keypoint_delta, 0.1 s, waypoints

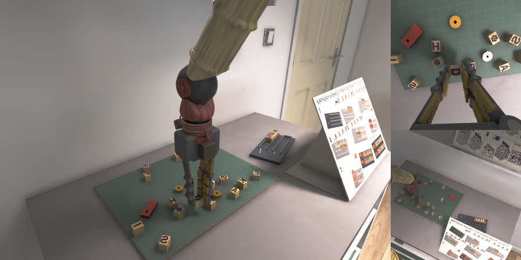R 3 381 463, 0 100 1, 83 -1 55, 23. Base. Camera 445, 0 40 91, 100 1 0

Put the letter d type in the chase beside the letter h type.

R516483520503501502496501497 B501500500
